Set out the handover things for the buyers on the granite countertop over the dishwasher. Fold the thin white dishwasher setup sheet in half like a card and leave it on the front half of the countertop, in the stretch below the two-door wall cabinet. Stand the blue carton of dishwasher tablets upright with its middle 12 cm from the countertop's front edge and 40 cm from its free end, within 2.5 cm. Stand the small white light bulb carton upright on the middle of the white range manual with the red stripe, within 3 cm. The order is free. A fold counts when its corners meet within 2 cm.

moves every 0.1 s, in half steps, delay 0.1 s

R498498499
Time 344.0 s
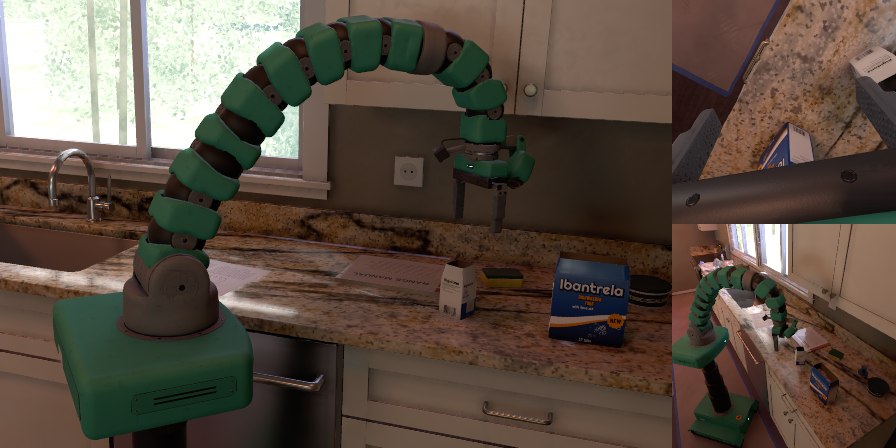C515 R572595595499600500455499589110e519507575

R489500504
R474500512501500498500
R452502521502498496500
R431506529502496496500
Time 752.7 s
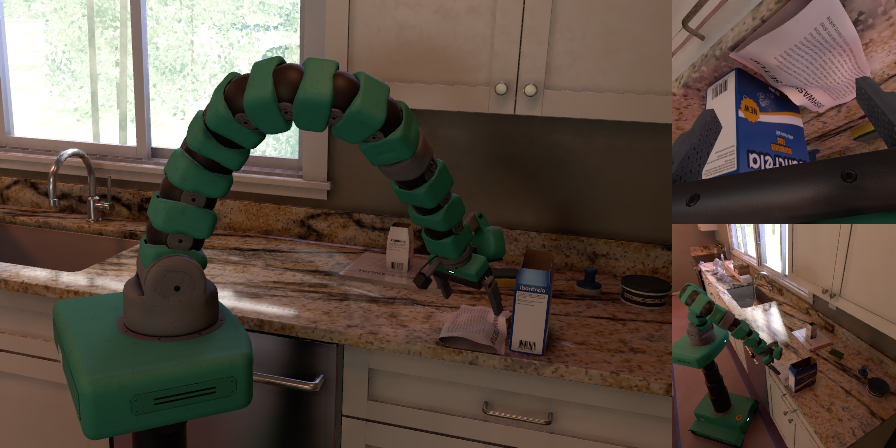C515 R572634592537583542427498568110e518536535

R491520472509474495500
R492520476507474495500
R494520480508474493500
R496524480508474493500
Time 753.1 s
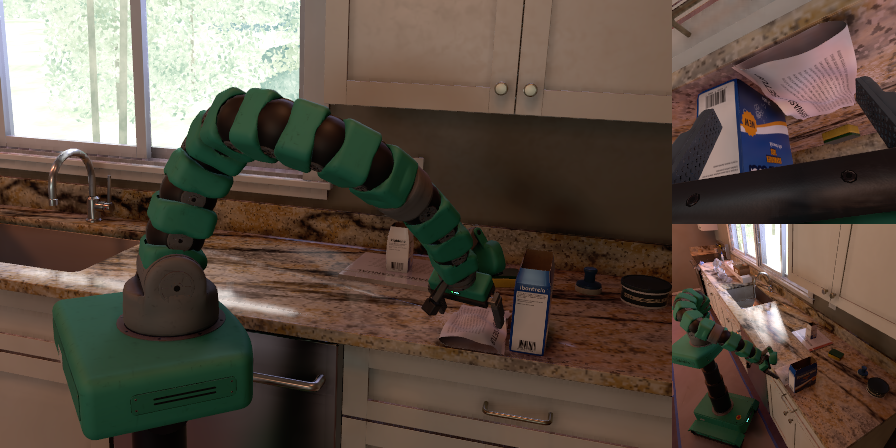C515 R571639586531577556413498550110e515552516

R497532483511476492500
R500540487511478492500
R503544490510480494500
R501540498509486495500
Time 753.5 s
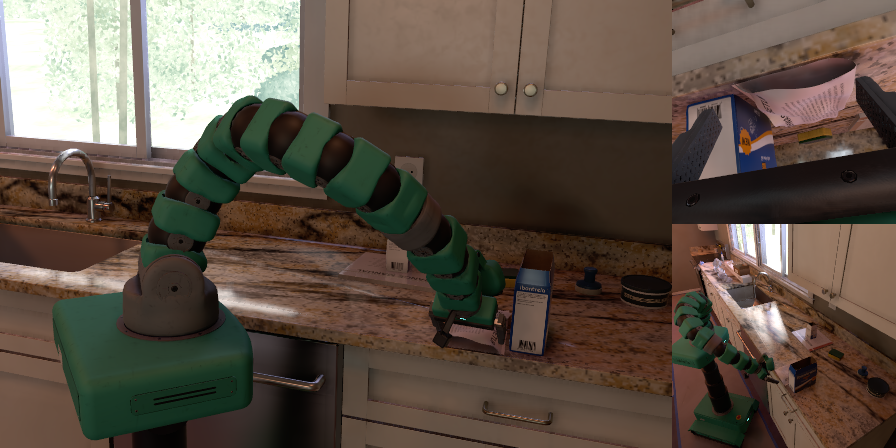C515 R571648583524571566406500535110e519561513

R503526499504492495500
R501512498
hold
hold
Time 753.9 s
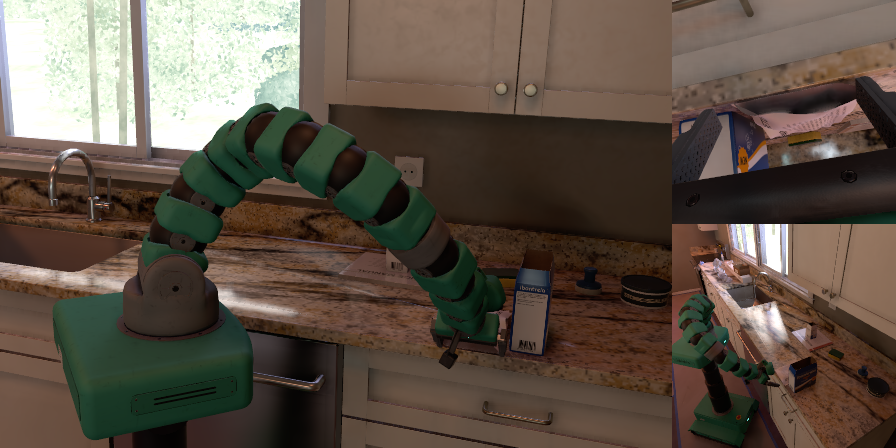C515 R571652583523569568405501532110e521564513

hold
R496482503497504501460
R492464507494510504460
R491450514488516506460
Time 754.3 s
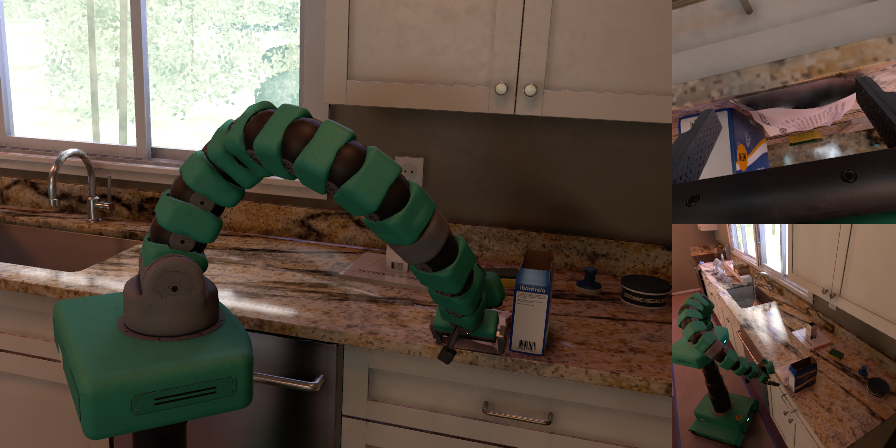C515 R571649583525571566406501535102e521559514

R488446521488522507460
R493448528488528506460
R494458535491532505460
R498472541495534506488
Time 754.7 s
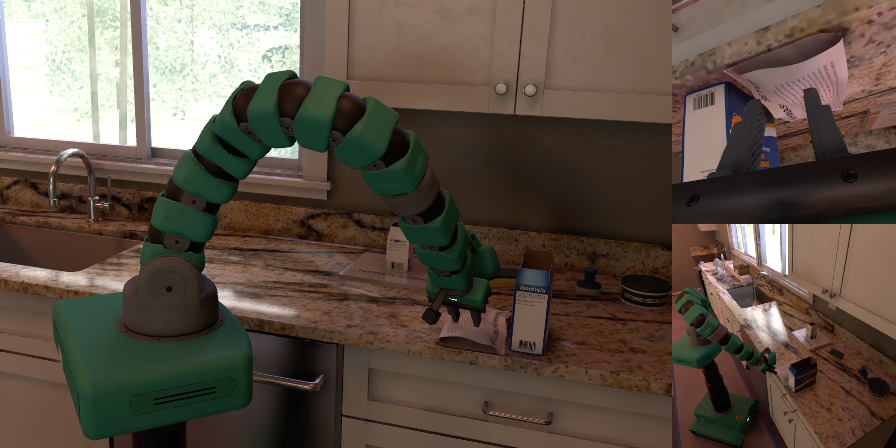C515 R569639589533578553415500553021e520541526

R498480546495534506500
R503482546495534506500
R502482547495534506500
R501484545493536505500
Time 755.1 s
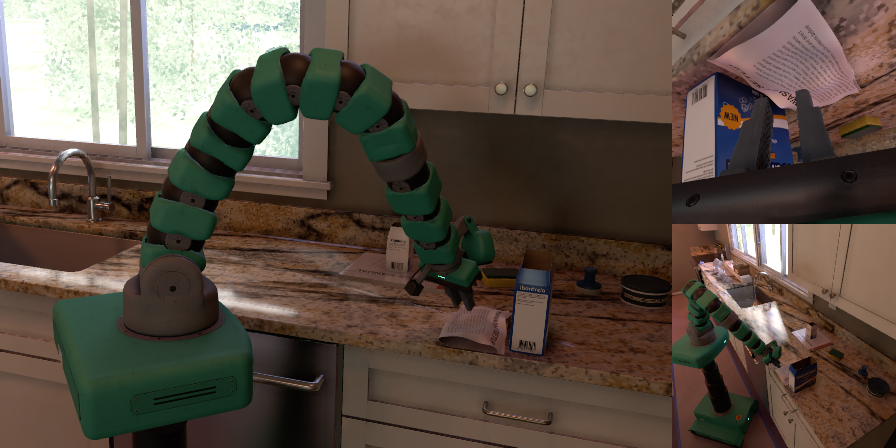C515 R570636598541582540432498574020e519532547

R498484546493536505500
R496486545496534505500
R497486543496532505500
R501490540496530505500
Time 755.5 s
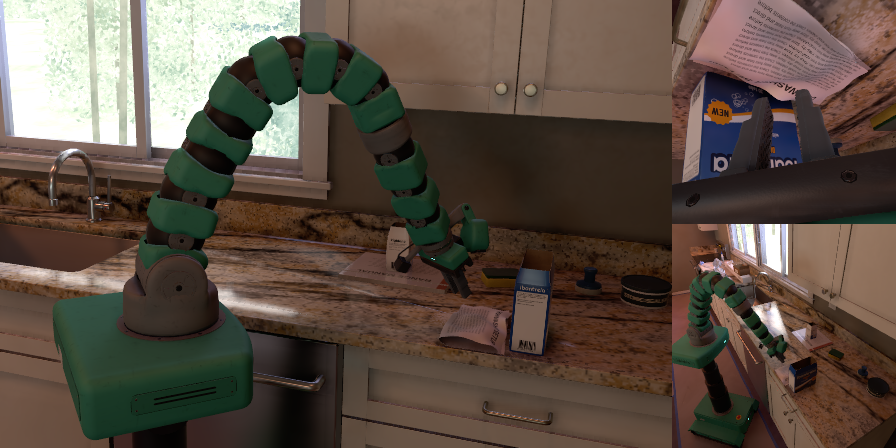C515 R569633607546585525454499589020e513524575

R502494538496528503500
R501500534497526501500
R500504531498526499500
R501508529500524500500
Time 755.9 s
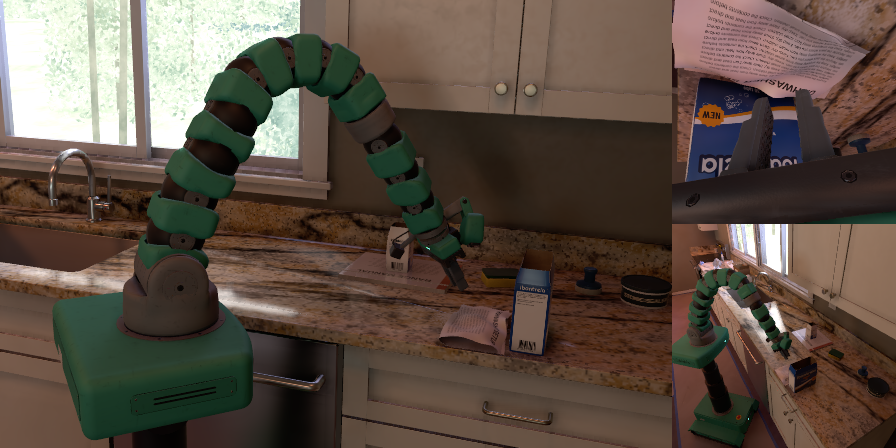C515 R570634614549586513474501596020e504527600

R506508529500524500500
R506508529500524500500e460550570
R504510529500524500500
R505508527502524501500
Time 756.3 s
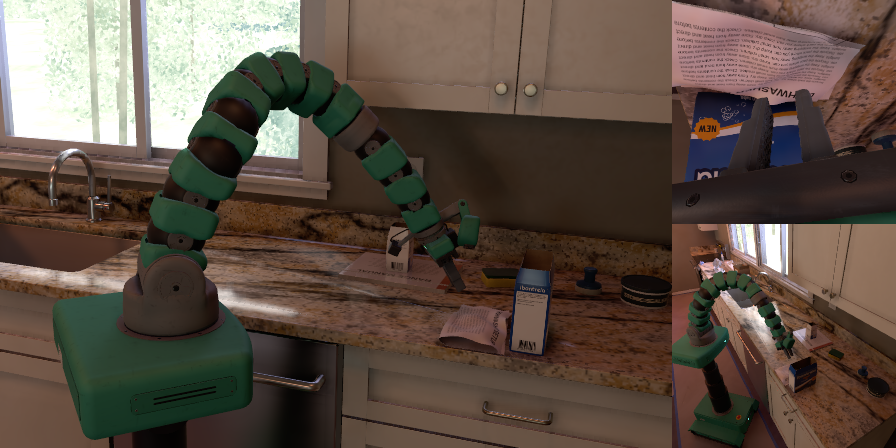C515 R572636620550586503492501600020e494538615

R503510526502526501500
R507510528502526501500
R507510528500526500500
R508508526500526500500
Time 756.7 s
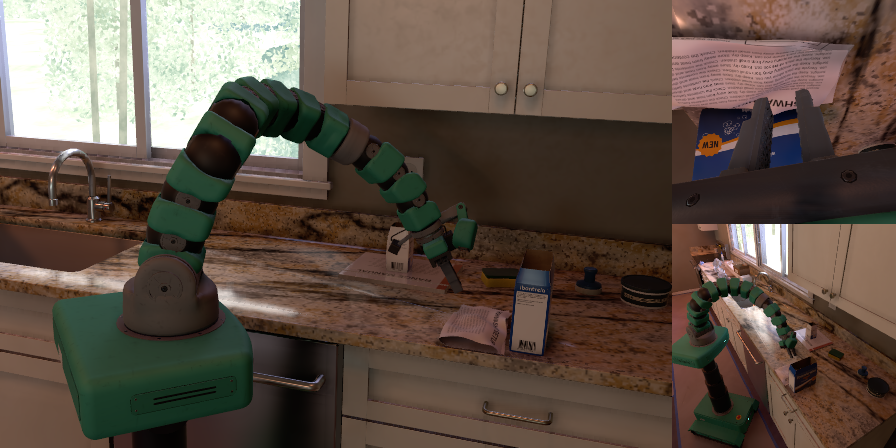C515 R573639626550587493512501599020e491549619

R510508525503524499500
R511504523503522499500
R508502520503518499500
R507498512503514499500
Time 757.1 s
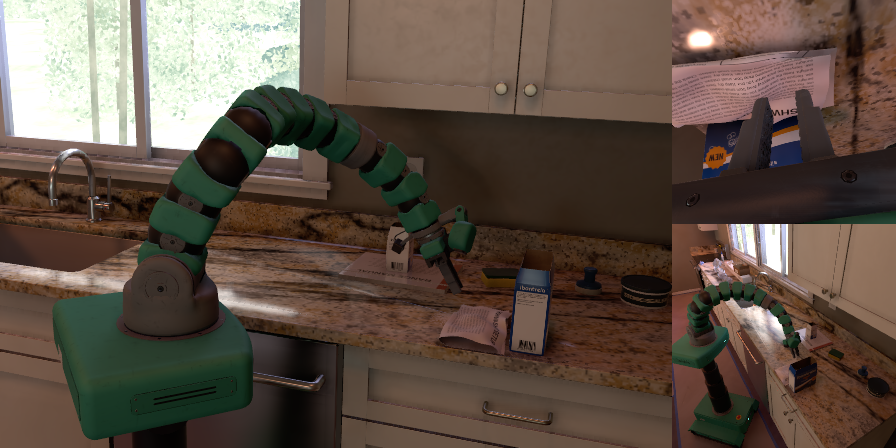C515 R574642631548586484529501596020e496551620

R506494505
hold
hold
hold
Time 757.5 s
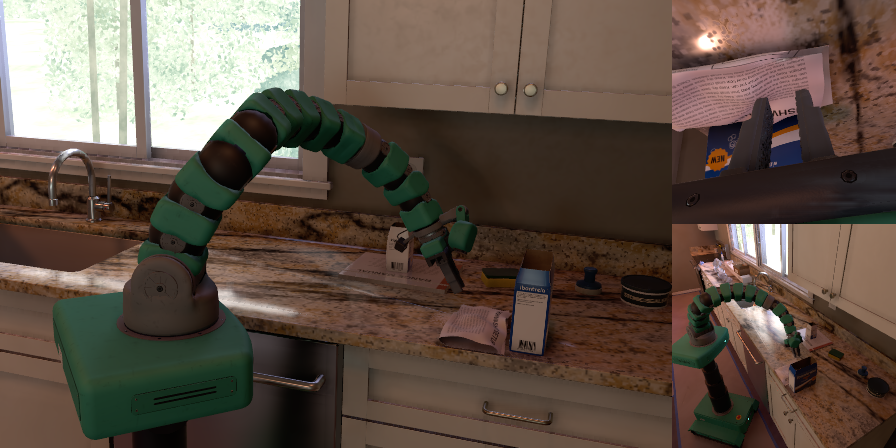C515 R575642632548586484532500595020e498551620

R510496489498500495480
R522494477496500489500e503498508
R531494468494500484500e504502511
R534496465493500481500e498510504
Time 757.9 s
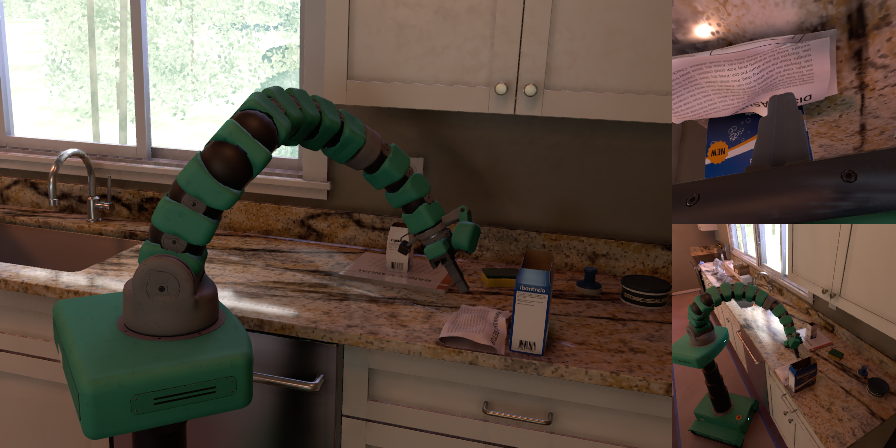C515 R579642628553583482532500595000e499551621

R537494460494500480500e500516500
R540496464493500481500e505520494
R537504465495500487500e516520490
R534510470e525514485
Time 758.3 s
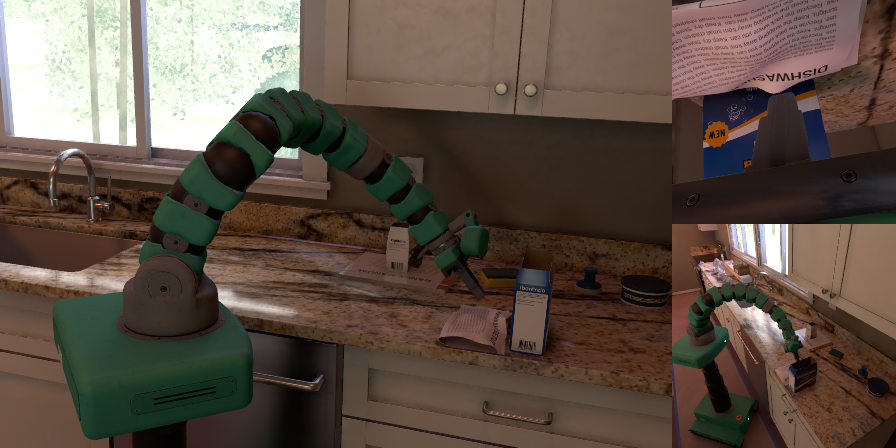C515 R587642620562575479532501595000e501555619

R528514478500500496500e528514487
R524518483e528514489
R514522489e523516493
R506524496e514516498
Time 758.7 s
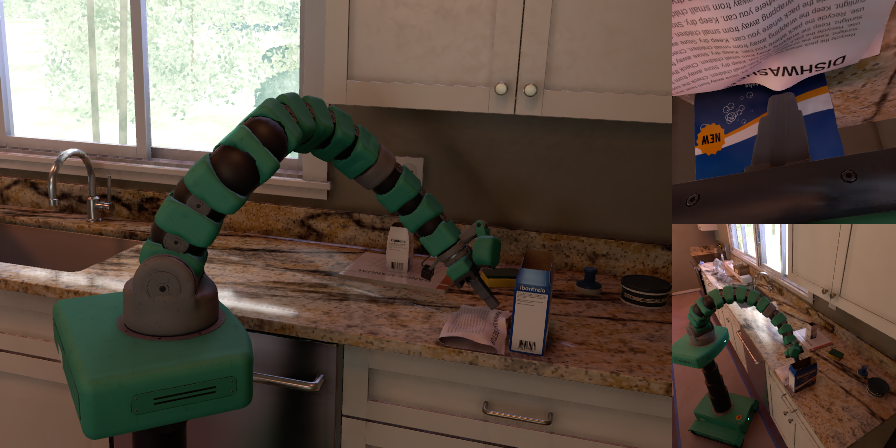C515 R592647616563574478532500595000e507558617

R500520500
R499520502
R500518500
R501518503e509514500
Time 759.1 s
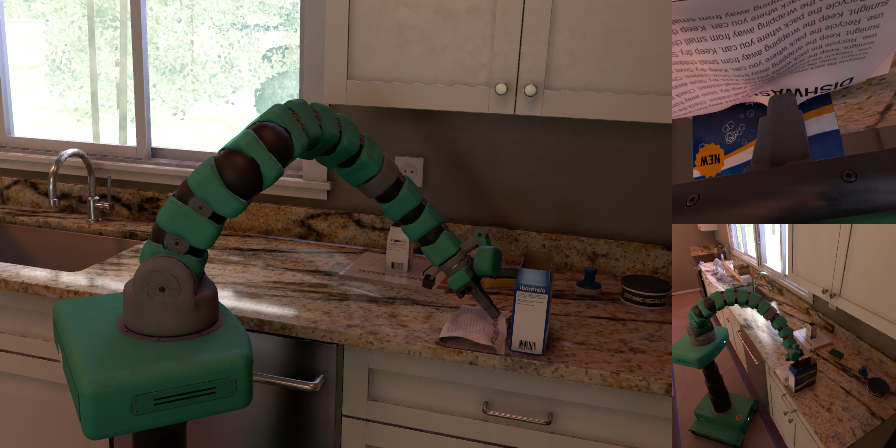C515 R593652617563574478532501595000e509562617

R501516503e508508502
R500514504e508510502
R500512504e506510501
R501510503e506508501
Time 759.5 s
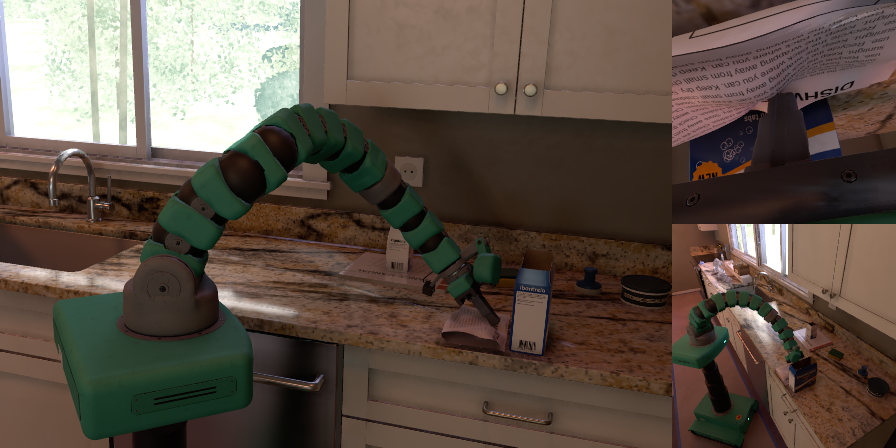C515 R593656617563574478532501595000e511564617

R499504502
hold
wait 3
R501486498
R501472498
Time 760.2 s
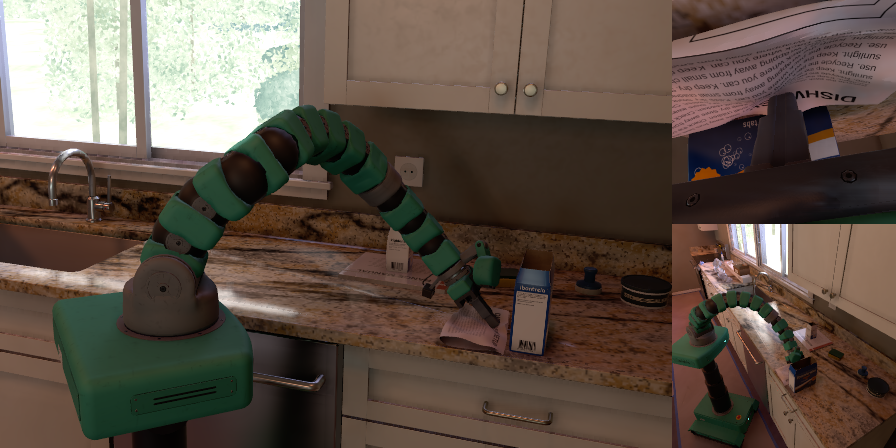C515 R593657618564574478532500595000e511564617

R498464499
R496462500
R492460503
R486458511
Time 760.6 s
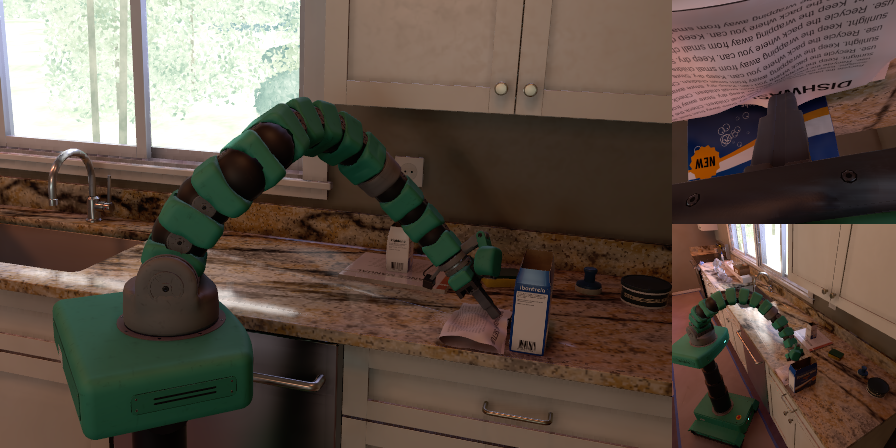C515 R593649617563574479532500595000e509557619

R474460523
R463464531499500502500
R455474534503500508500
R454486536504500515500
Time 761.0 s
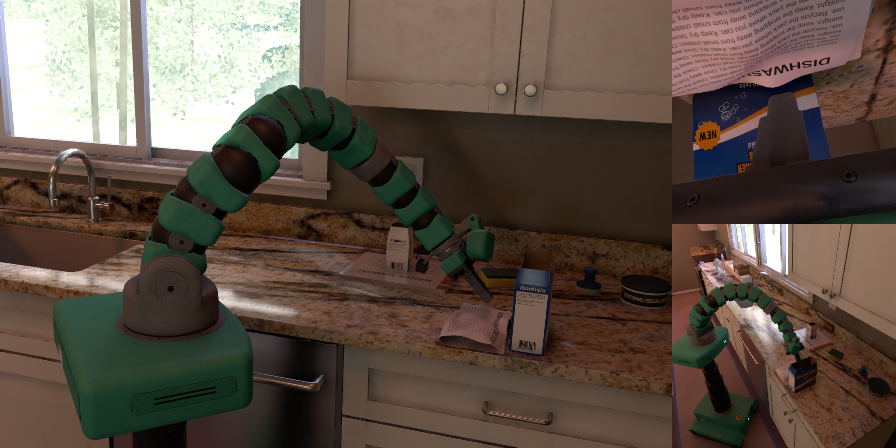C515 R586642623563575480531500595000e502550623

R456496532504502520500
R461500530505502522500
R469500523505500518500
R475500519505500513500
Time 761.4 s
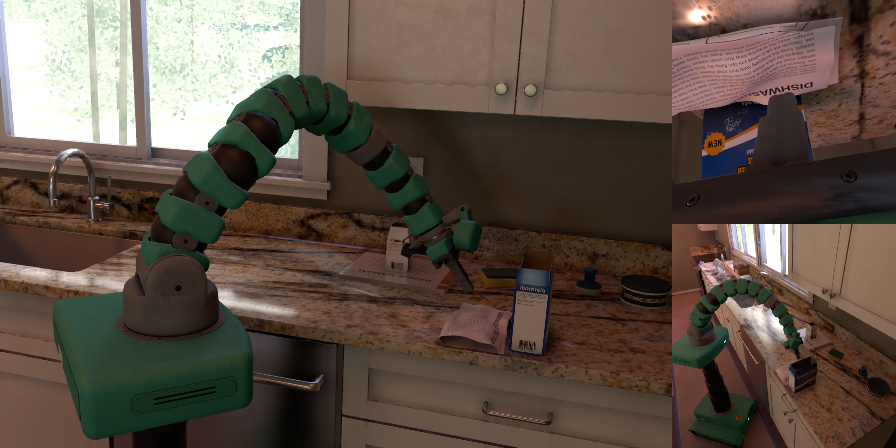C515 R578641630552584482532500595000e503543624

R484500510503500508500
Re512492497
hold
hold
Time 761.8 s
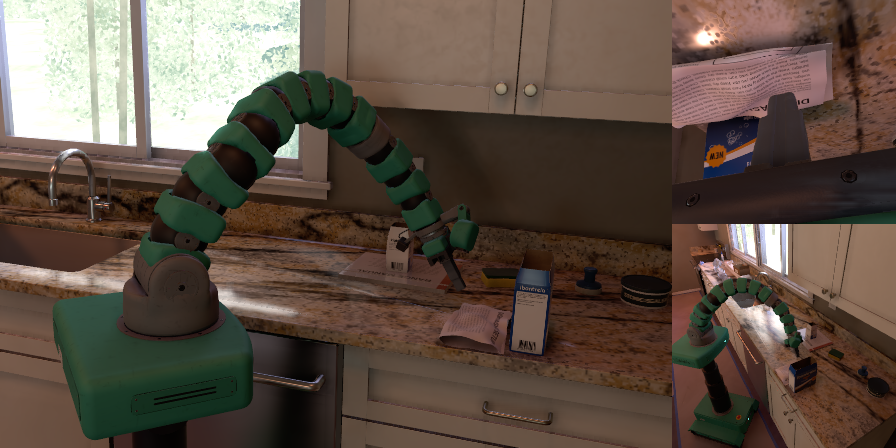C515 R575642632548586484531500595000e505542624

hold
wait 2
R498494495500494500540
R496490489500488500540
R495486482500480500540
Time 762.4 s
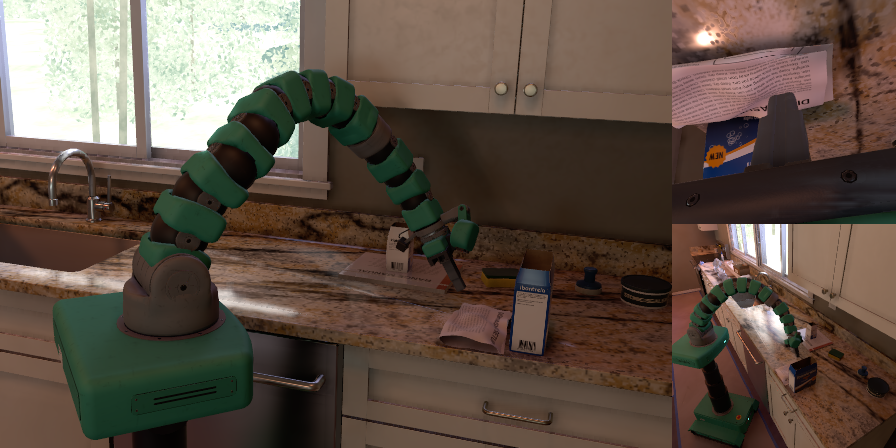C515 R575641632548586485530500595000e505541623

R493484477500474500540
R491482472500468500540
R491478472500464500540
R491480467497464501530
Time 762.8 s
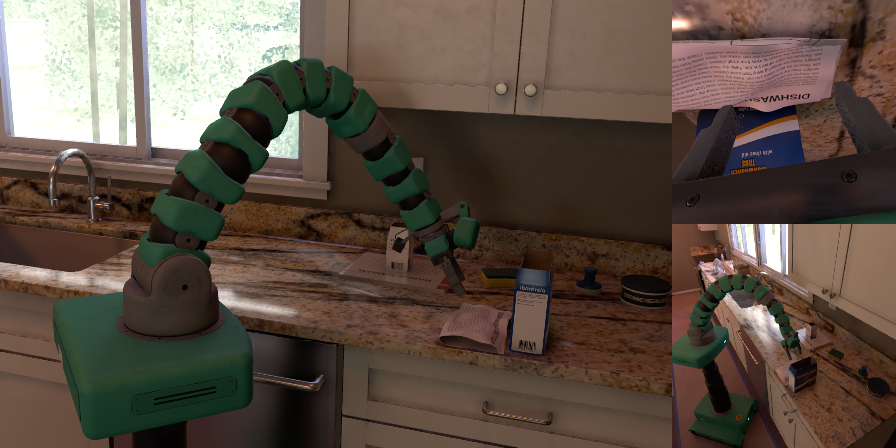C515 R574639627550586494511500599080e504535617

R493480468498464499500
R491482467500464500500
R494480466502464501500
R495490460500464500500
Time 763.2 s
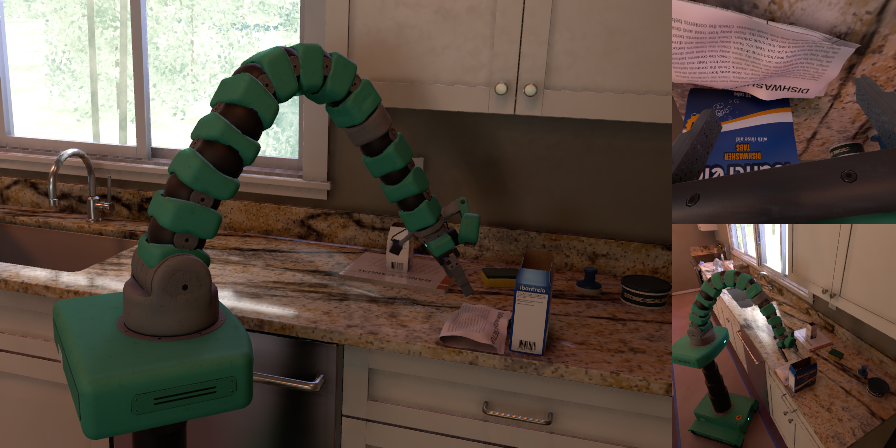C515 R572635621551586508483500599110e505529604

R498494457501464498500
R501496452504466497500
R503500448506466496500
R503504444504464495500
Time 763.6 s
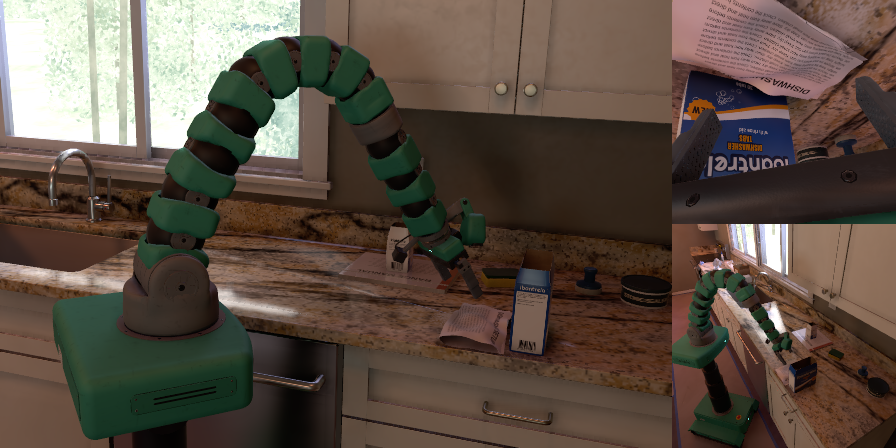C515 R571634611547585524455500589110e513525580

R505502449504464495500
R505502458505472498500
R503502466503480499500
R502500472501484498500
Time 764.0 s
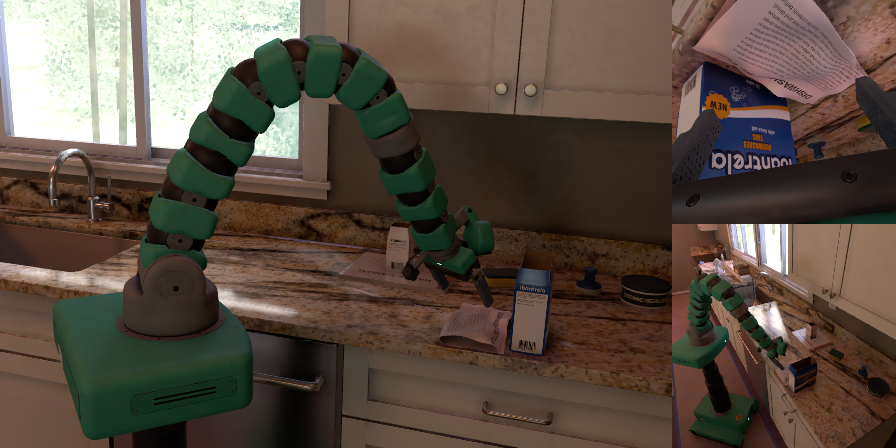C515 R571634602542582538435498576110e519529554

R502500472503486499500
R502500472503486499500
R503500475501486498500
R497502479501486498500
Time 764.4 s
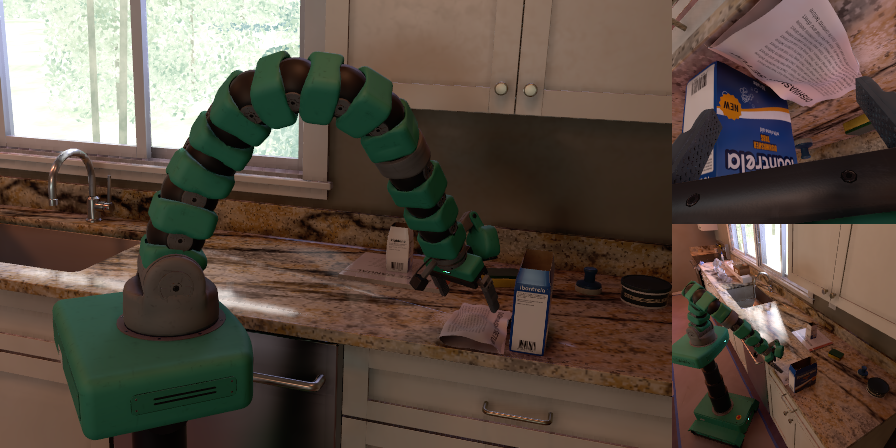C515 R572634597539581545426499568110e519539534

R495506478500488500500
R497504479500486500500
R498502477503482499500
R497500470504478497500
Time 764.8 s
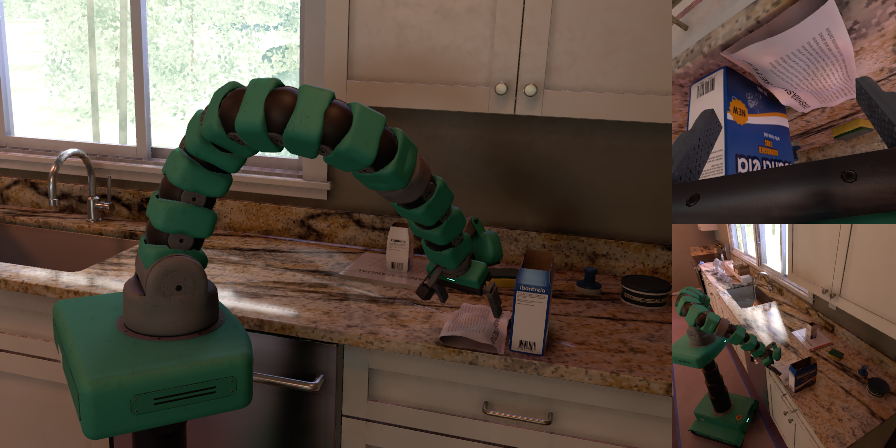C515 R572635593535580549419499559110e515549522

R498500468504476497500
R503502466504472497500
R508506466504470495500
R514512471504470495500
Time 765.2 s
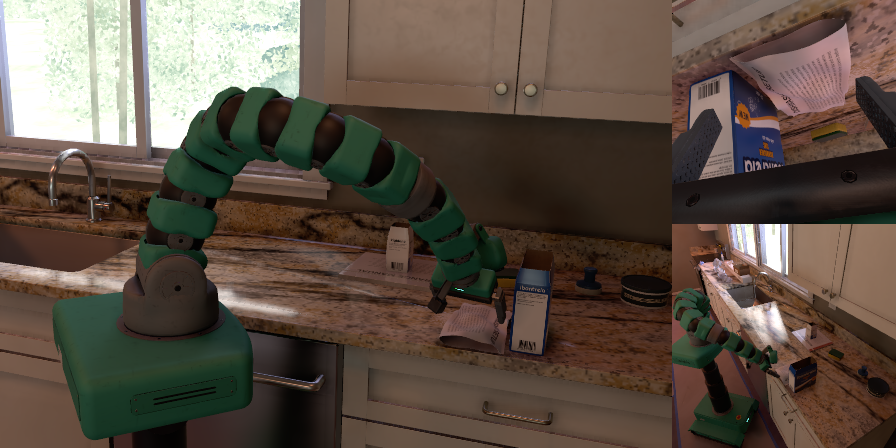C515 R572636585526577558409499543110e516551516

R518518476504470497500
R526520483505472498500
R531522486505472498500
R532526489504474497500
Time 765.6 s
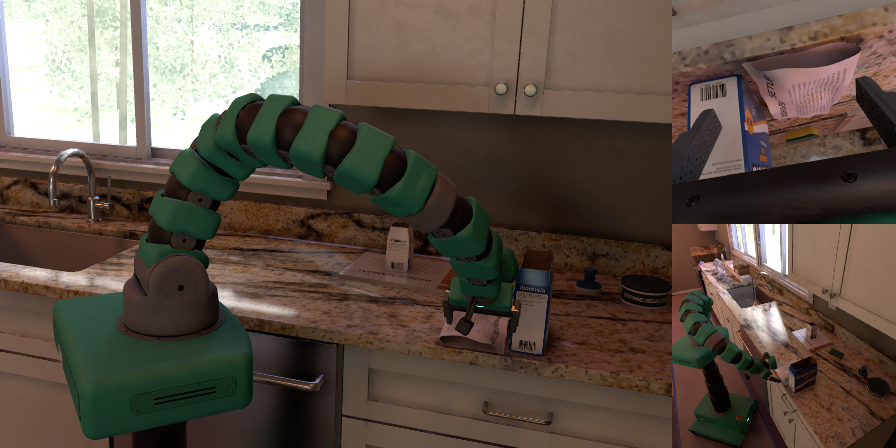C515 R577641580515573566403499522110e524555520

R532526489503474499500e560526551
R529526490503474499500e563530550
R529526490503474499500e562536546
R521522493503478499500e552536534
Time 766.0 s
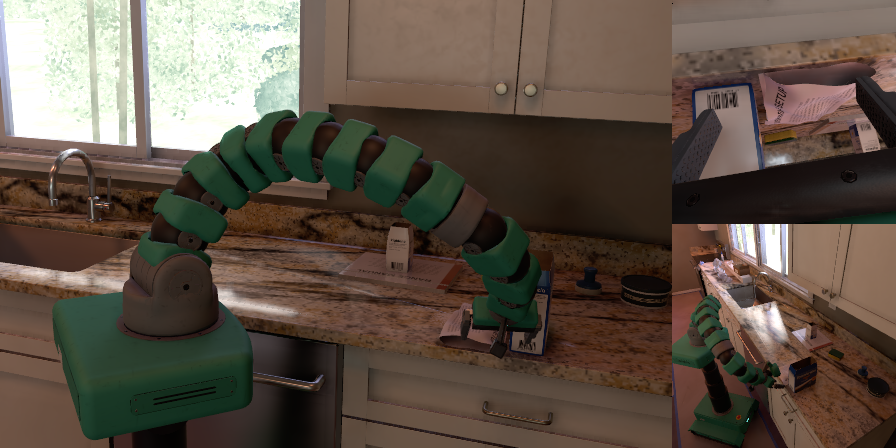C515 R583647577502570571400500503110e537562529

R515518496503484499500e538532523
R510510498500490500500e527518513
R503504499500494500500e513510506
hold
